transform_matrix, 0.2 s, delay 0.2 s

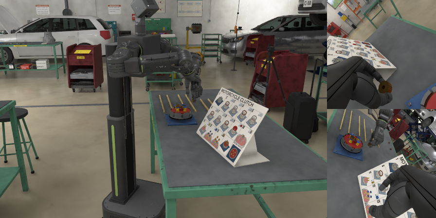R 452 -293 1139, 0 -1 -100, 17 99 -1, 21, tips 13 16 104, 13 62 105, 5 36 62, -9 33 56, -18 33 49. L 383 44 1007, 0 0 -100, -50 86 0, 11, tips 13 -23 104, 13 -54 105, 6 -38 53, -9 -36 47, -18 -35 43. Base. Camera 821 -1607 1504, -34 89 -31, 93 36 0
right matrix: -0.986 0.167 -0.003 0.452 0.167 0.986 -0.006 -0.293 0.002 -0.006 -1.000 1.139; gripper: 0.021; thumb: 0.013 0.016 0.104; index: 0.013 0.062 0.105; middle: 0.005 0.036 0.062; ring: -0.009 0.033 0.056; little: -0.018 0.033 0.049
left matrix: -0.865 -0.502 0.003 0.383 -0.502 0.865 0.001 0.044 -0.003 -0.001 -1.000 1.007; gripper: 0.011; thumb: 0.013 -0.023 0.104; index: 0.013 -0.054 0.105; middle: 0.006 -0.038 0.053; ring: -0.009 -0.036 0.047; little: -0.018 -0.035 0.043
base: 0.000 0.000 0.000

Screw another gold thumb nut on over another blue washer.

right matrix: -0.986 0.167 -0.005 0.454 0.167 0.986 -0.004 -0.294 0.004 -0.005 -1.000 1.138; index: 0.013 0.063 0.105; little: -0.018 0.034 0.049
left matrix: -0.865 -0.502 0.002 0.385 -0.502 0.865 0.002 0.042 -0.003 0.001 -1.000 1.007; gripper: 0.000; thumb: 0.015 -0.040 0.098; index: 0.016 -0.038 0.099; little: -0.018 -0.036 0.043
base: -0.013 0.046 -0.071
